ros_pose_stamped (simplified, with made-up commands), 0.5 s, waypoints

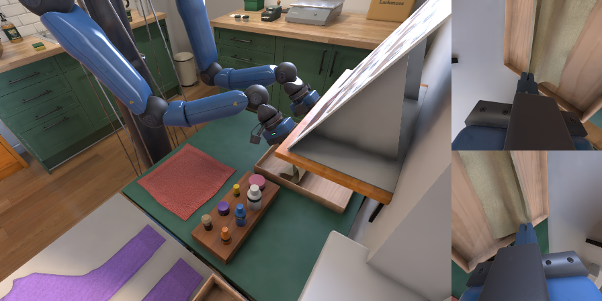R 612 67 92, 68 0 -73, 73 1 68, 3. L 609 257 89, 69 0 -73, -73 0 -69, 3. Base. Camera 781 -453 608, -49 55 -68, 79 61 -7
right_pose: {position: {x: 0.6115, y: 0.0668, z: 0.0924}, orientation: {x: 0.655, y: 0.660, z: 0.261, w: 0.259}}
right_gripper: {position: 0.0027}
left_pose: {position: {x: 0.6092, y: 0.2568, z: 0.0892}, orientation: {x: -0.658, y: 0.656, z: -0.261, w: 0.261}}
left_gripper: {position: 0.0025}
base: {forward: 0.0000, left: 0.0000, turn_left: 0.000}

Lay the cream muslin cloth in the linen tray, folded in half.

right_pose: {position: {x: 0.6729, y: 0.0662, z: 0.0519}, orientation: {x: 0.655, y: 0.658, z: 0.263, w: 0.262}}
right_gripper: {position: 0.0061}
left_pose: {position: {x: 0.6703, y: 0.2582, z: 0.0495}, orientation: {x: -0.657, y: 0.655, z: -0.262, w: 0.265}}
left_gripper: {position: 0.0000}
base: {forward: 0.0001, left: 0.0005, turn_left: 0.001}
